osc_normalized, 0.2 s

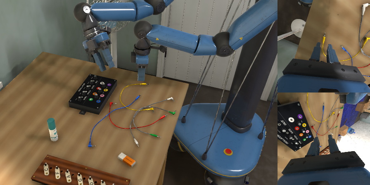R 664 -114 158, -9 63 -77, -58 59 56, 32. L 501 -113 51, 0 0 -100, 53 85 0, 24. Camera 1107 792 867, -42 -64 -64, -85 53 3

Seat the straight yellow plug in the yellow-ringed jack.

[-0.005, 0.002, -0.033, 0.000, 0.000, 0.000, 0.33, 0.000, 0.000, -0.030, 0.000, 0.000, 0.000, 0.48]
